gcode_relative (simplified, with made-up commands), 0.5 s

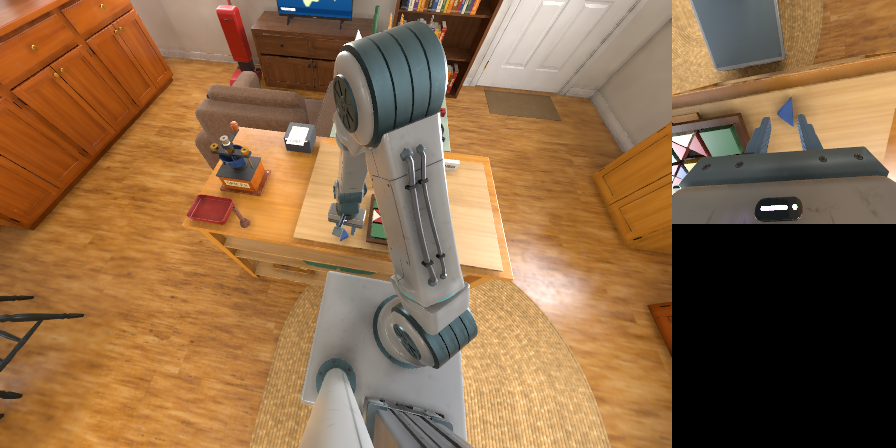R 348 195 61, -1 -1 -100, 7 100 -1, 38. Base. Camera -12 162 757, 47 9 -88, 19 -98 0

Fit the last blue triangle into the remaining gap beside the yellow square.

G91 G1 X-0.3 Y0.7 Z-1.3 A0.3 B0.1 C-0.1 S37.6
